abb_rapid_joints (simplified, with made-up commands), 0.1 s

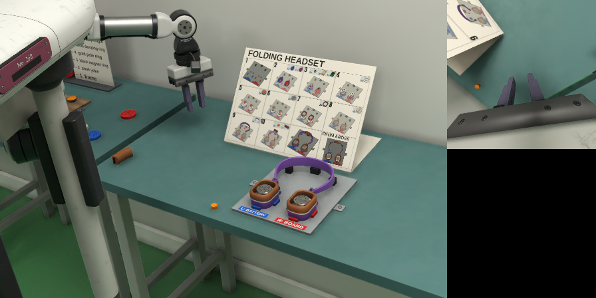R joints -32 104 98 94 72 80 -105, 752 -145 818, -5 -5 -100, -72 69 0, 26. Torso joints 526. Base. Camera -683 -715 1546, 82 29 -49, 27 -96 -10
MoveAbsJ [-32.2,104.0,98.1,94.2,72.5,80.2,-105.4], v10, fine, tool0;
g_MoveTo 26.3;
Set_torso [525.8];
Set_base [0.0,0.0,0.0];

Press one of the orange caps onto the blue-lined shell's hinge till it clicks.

MoveAbsJ [-27.3,103.3,99.5,85.8,70.6,79.4,-117.1], v400, fine, tool0;
Set_base [-0.1,-0.1,0.0];
